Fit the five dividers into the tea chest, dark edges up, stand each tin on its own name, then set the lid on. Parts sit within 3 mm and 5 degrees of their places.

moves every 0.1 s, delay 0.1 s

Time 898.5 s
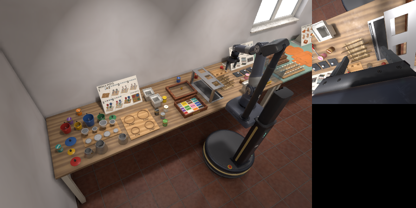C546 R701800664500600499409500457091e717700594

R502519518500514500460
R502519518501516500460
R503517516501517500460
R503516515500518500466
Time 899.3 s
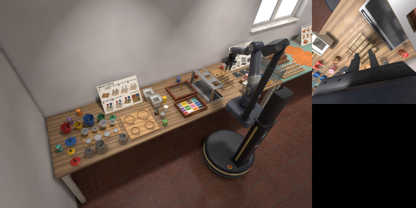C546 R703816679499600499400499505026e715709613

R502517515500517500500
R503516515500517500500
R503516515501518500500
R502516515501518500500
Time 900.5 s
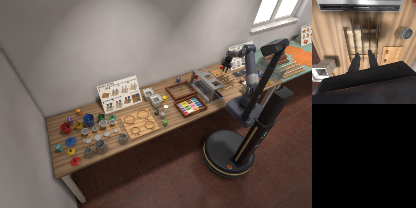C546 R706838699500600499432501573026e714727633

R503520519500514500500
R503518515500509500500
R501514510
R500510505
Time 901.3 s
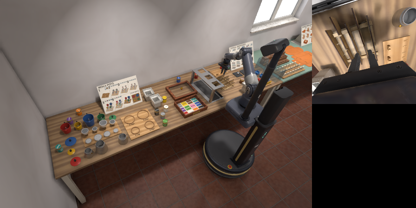C546 R707850709500600500449500586026e715740642

hold
hold
hold
hold
R501501499
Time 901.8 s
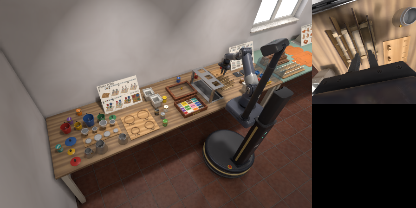C546 R707850708500600500449500586026e714740642

R501511499
R501522498
R501533498
R501539498499500500500
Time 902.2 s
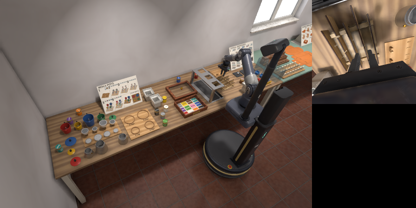C546 R707858708500600500449500586026e714743644

R501538499
R500534500
R500524499
R500514499
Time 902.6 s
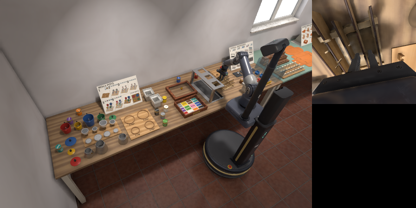C546 R707875708501600499449501586026e714756649

hold
R501501499
hold
hold
R500499499500500500474
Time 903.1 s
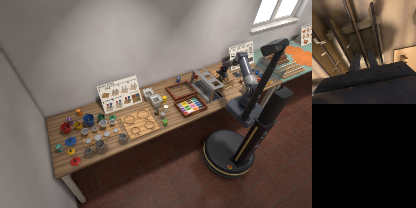C546 R707876708501600499449501586026e714757650

hold
hold
hold
hold
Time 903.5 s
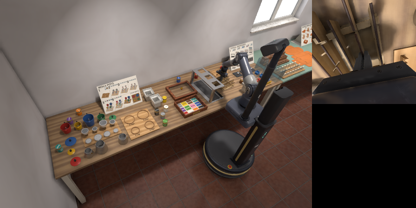C546 R707876708501600499449501586005e714757650

hold
hold
R500494499
R500485499
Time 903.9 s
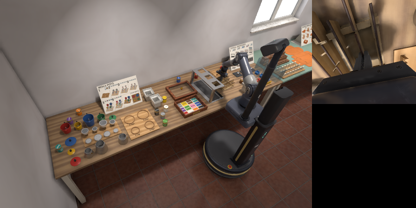C546 R707876708500600499449501586004e714757650

R500471499
R500457499
R499447499
R498442498
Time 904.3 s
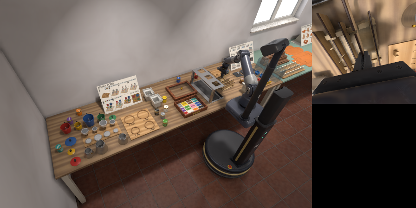C546 R707861708500600499449501586004e714748646

R496440495
R493439492500501501500
R487441487
R482446482
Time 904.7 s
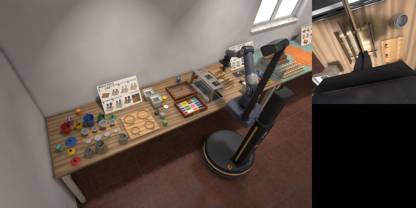C546 R703832705500600500450500586004e714728634

R475452476
R468461469499501500500
R462475464
R458489461
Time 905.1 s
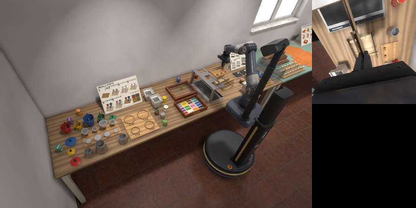C546 R692816694500600499450501587004e710719624

R456497459500501501500
R455499458
R456499458
R457499459
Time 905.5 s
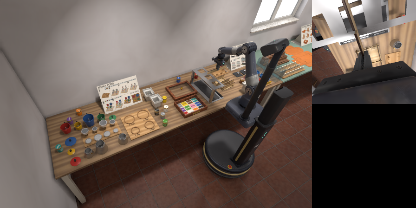C546 R670815674500600499451500587004e701711611

R456499458499501501500
R455499458
R456499459
R456499459500500501500
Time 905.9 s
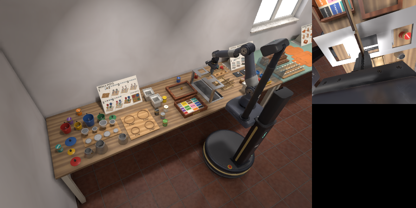C546 R652815659500600499452501588004e695709604

R456500458500501501500
R457500459
R457499460
R456499459
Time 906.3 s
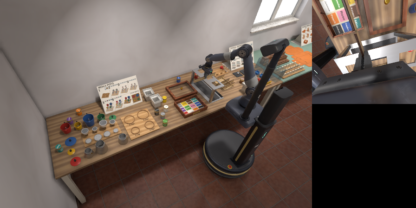C546 R632815641499600499453500588004e687709596

R456500458499501501500
R456501458
R459509461
R460520463500500501500
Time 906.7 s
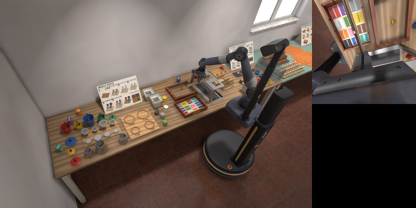C546 R610817620499600499454501589004e674713589

R467533469500501502500
R474544475
R482552483
R488556489
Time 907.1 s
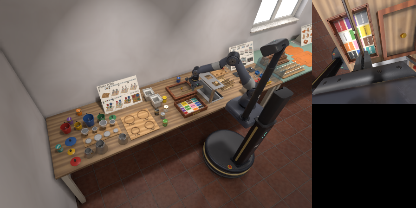C546 R597835609498600499455500589004e661724587

R494553493
R498546497
R500536499
R501527500
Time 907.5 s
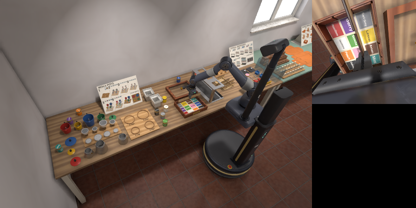C546 R595854607498600499455500589004e653733589

R501517500
R501510500
R501505500
R501502500
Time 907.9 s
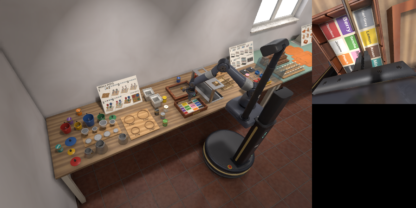C546 R595862607498600499455500589004e649739590

R501500500
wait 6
R502499500
hold
hold
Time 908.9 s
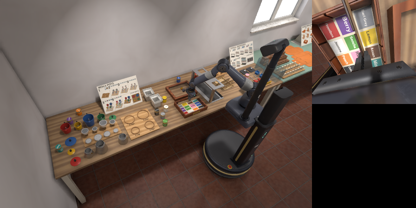C546 R595862607498600499455500589004e649739590

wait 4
R502499499
R503500498
R504501498499500499500
R503503498
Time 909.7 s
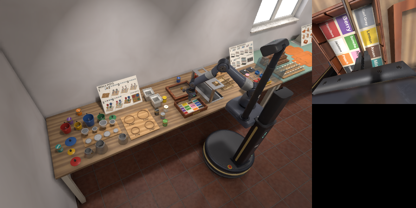C546 R596863607498600498455501589004e649739590

R502504499
R501503500
R501503500
R501503500
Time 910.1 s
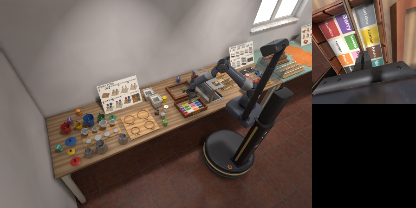C546 R596864607499600498455501589004e649741590

R501502500
R502502500
R502502501
R502503501
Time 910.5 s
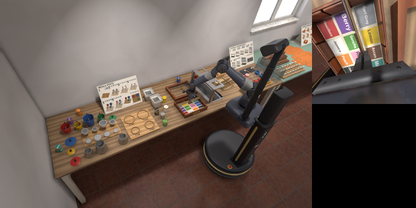C546 R596866607499600498454501589004e648741590

R501503500
R501503499501500499500
R501504499501500498500
R501505499
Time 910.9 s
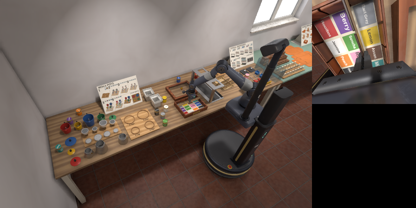C546 R596867607500600499455501589004e647743590

R501505499500500499500
R501505499
R501505499
R501505499
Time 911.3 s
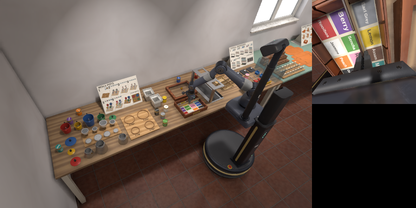C546 R596870607501600499455501589004e646745590

R501504499
R501504499
R501505499
R502506499
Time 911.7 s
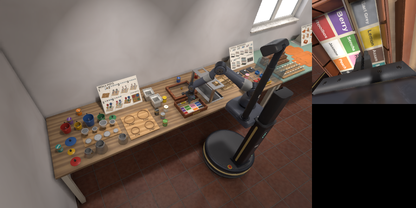C546 R596872607501600499455501589004e645747591

R502505499
R502504499
R502504499
R502503499
